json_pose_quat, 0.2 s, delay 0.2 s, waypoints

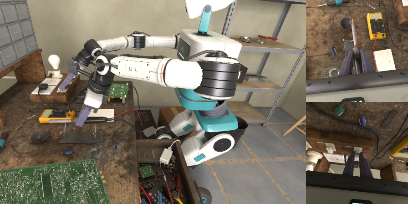R 732 1 67, 63 3 -77, -4 100 0, 15. L 569 291 81, 45 -14 -88, 4 -98 17, 24. Base. Camera 384 824 486, -12 -85 -51, -99 9 9
{"right": {"position": [0.732, 0.001, 0.067], "rotation": [0.337, -0.018, 0.941, 0.008], "gripper": 0.015}, "left": {"position": [0.569, 0.291, 0.081], "rotation": [0.081, 0.970, 0.038, 0.227], "gripper": 0.024}, "base": [0.000, 0.000, 0.000]}

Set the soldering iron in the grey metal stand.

{"right": {"position": [0.724, -0.004, 0.089], "rotation": [0.341, -0.018, 0.940, 0.006], "gripper": 0.028}, "left": {"position": [0.569, 0.292, 0.081], "rotation": [0.081, 0.970, 0.037, 0.227], "gripper": 0.012}}
